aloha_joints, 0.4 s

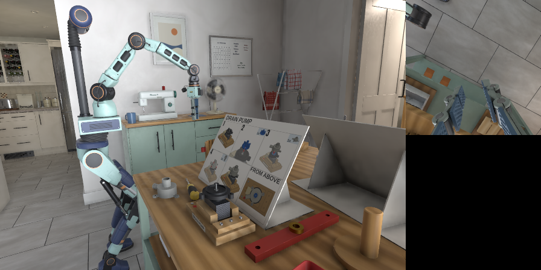R joints 35 36 18 89 -12 57 34, 532 -207 211, 0 1 -100, 74 67 0, 32. Torso joints 369. Base. Camera -86 -1477 374, 45 87 -20, 88 -47 -4
[0.614, 0.631, 0.315, 1.555, -0.215, 0.993, 0.601, 0.23, 0.369, 0.000, 0.000, 0.000]

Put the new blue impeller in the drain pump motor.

[0.614, 0.630, 0.315, 1.557, -0.215, 0.992, 0.601, 0.23, 0.369, 0.081, 0.033, -0.104]
